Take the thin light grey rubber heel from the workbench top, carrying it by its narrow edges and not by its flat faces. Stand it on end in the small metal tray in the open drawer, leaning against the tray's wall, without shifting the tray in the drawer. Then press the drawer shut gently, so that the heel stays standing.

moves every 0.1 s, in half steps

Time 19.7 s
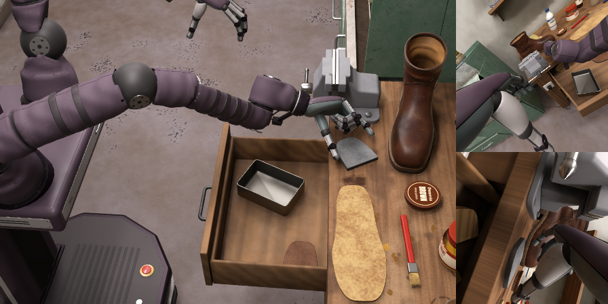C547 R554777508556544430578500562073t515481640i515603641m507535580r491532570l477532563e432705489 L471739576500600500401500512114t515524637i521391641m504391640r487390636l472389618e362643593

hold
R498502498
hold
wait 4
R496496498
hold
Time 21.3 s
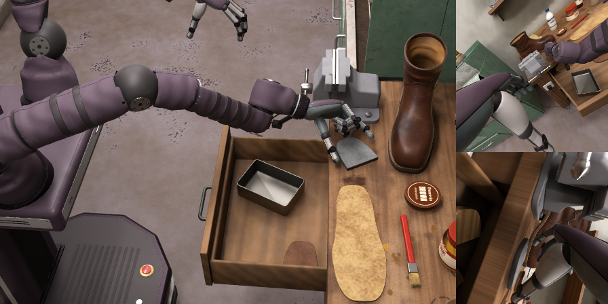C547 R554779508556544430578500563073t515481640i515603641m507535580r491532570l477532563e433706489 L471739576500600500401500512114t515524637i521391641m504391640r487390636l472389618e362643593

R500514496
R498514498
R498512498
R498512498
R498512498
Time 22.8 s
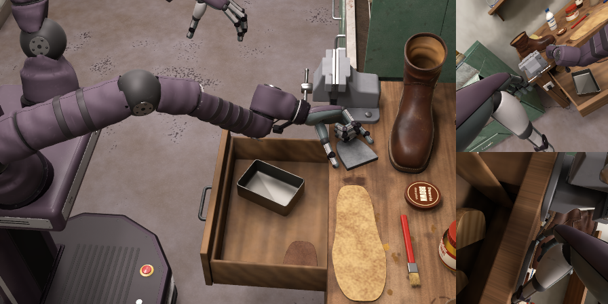C547 R554784508556544429578500562073t515481639i515603640m507535580r491532570l477532563e433710490 L471738576500600500401500512114t515524637i521391641m504391640r487390636l472389618e362643593

Rt501506500i500494500
R496498498
Rt500506500i500494500
Rt500505501i500495501m500500499l500500499
Rt500512502i500488501m500500497r500500497l500500497
Rt501516502i501484500m500500496r500500496
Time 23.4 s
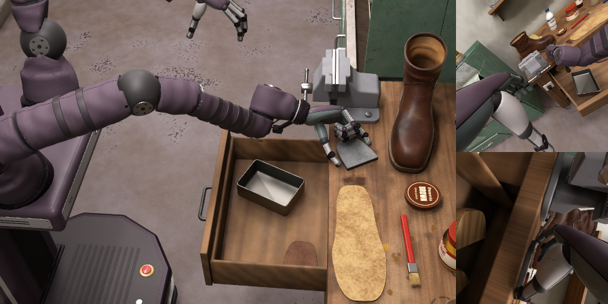C547 R554784508556544429578500562058t514491640i515593641m507535579r491532570l477532562e433710490 L471739576500600500401500512114t515524637i521391641m504391640r487390636l472389618e362643593

Rt501516501i501485499m500500496l500501497
Rt501513501i501487499m500500496r500501496l500501497
Rt501515500i501485499m500500496l500501497
Rt501516500i501484499m500500496r500501497l500501497
Rm500500496r500501497l500501497
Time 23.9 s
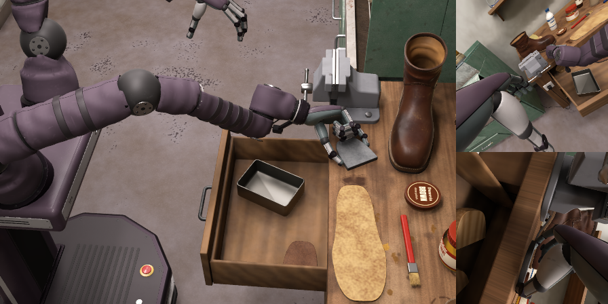C547 R554783508556544429578500562050t514497640i515588641m507535572r491533564l477533557e433710490 L471739576500600500401500512114t515524637i521391641m504391640r487390636l472389618e362643593

Ri501483498m500500496r500501497l500501497
hold
Rt501515500m500501497r500501497l500501497
hold
R498490498504502500500
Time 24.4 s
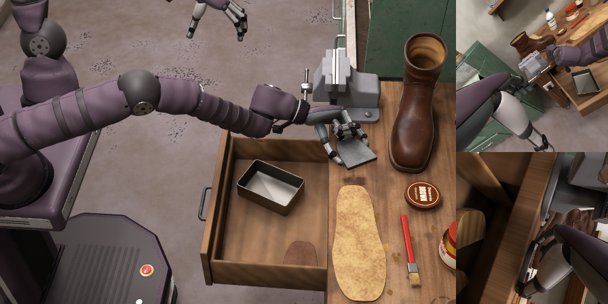C547 R554784508556544429578500562050t514497640i515587640m507536567r491535559l477535552e433710490 L471739576500600500401500512114t515524637i521391641m504391640r487390636l472389618e362643593

R498474498508504500500m500501499r500501499
R496454498516508500500
R488436500526514498500
R478436504534520496500
R462452510540524496500
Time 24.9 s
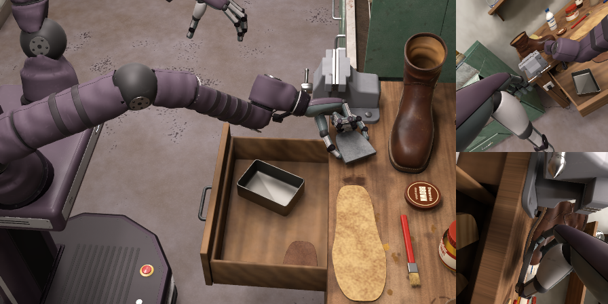C547 R553776508552552432582492556050t515497640i515587640m507537566r491536558l477535552e432703488 L471738576500600500401500512114t515524637i521391641m504391640r487390636l472389618e362643593

R450470513542524496500
R442482513542524496500
R438488513542526496500
R436492513542526496500
R436496513542526496500
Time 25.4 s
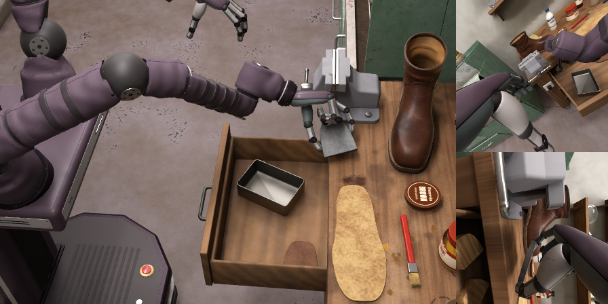C547 R542773512543569441590476537050t515497640i516587640m507537566r491536558l477535552e429693484 L471739576500600500401500512114t515524637i521391641m504391640r487390636l472389618e362643593

R436500513542526496500
R436504511544526496500
R436512511544526496500
R436520511544524496500
R436528513542524496500
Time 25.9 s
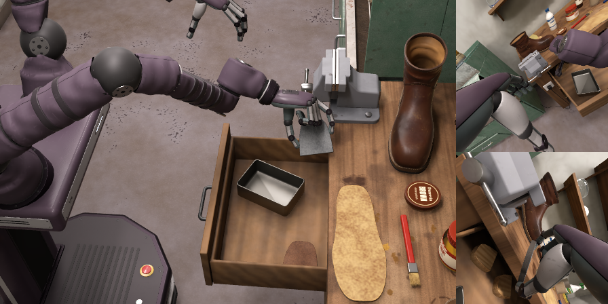C547 R529776515536583458593466512050t515497640i515587640m507537566r491536558l477535552e427687479 L471739576500600500401500512114t515524637i521391641m504391640r487390636l472389618e362643593

R436536511542524496500
R436542511542526496500
R434546511542526496500
R434550511544526496500
R436552511544524496500
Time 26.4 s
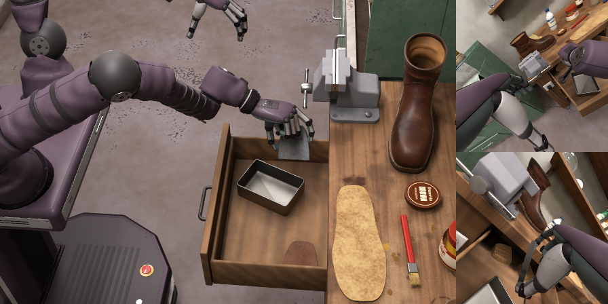C547 R517785519533592477592464486050t515497640i515587640m507537566r491536558l477535552e427687474 L471739576500600500401500512114t515524637i521391641m504391640r487390636l472389618e362643593

R440556511544524496500
R448566509542524496500
R460580510542526498500
R474594508540524498500
R486606508536520498500
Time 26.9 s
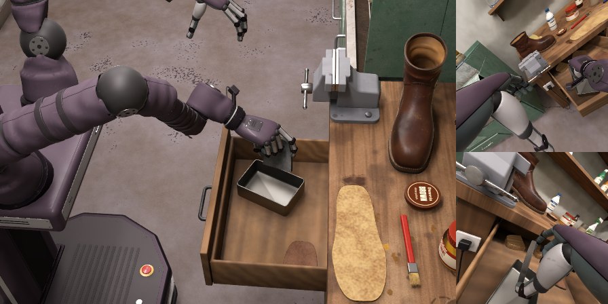C547 R507799522533594499587469461050t515497640i515587640m507537566r491536558l477535552e431694470 L471738576500600500401500512114t515524637i521391641m504391640r487390636l472389618e362643593

R496602508528516498500
R500586506
R500562504
R500536502504502498500
hold
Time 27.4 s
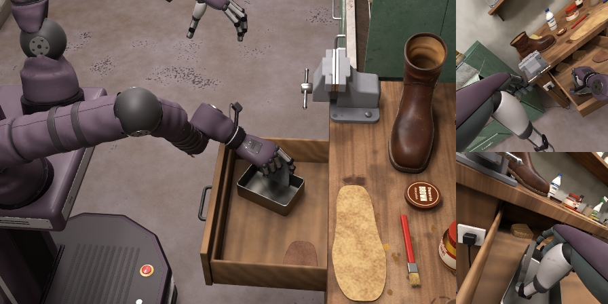C547 R507816524534594509584474451050t515497640i515587640m507537566r491536558l477535552e435707471 L471739576500600500401500512114t515524637i521391641m504391640r487390636l472389618e362643593

hold
hold
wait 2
R500500500
R500504502498498498500
R502508502
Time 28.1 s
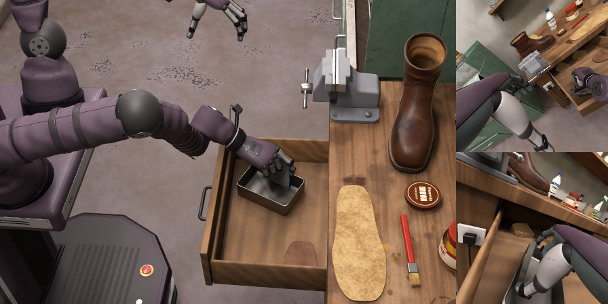C547 R508817525535593509583474451050t515497640i515587640m507537566r491536558l477535552e435708471 L471738576500600500401500512114t515524637i521391641m504391640r487390636l472389618e362643593

R502510504
R502510502500500500500
R500510500
R500510500
R498510498
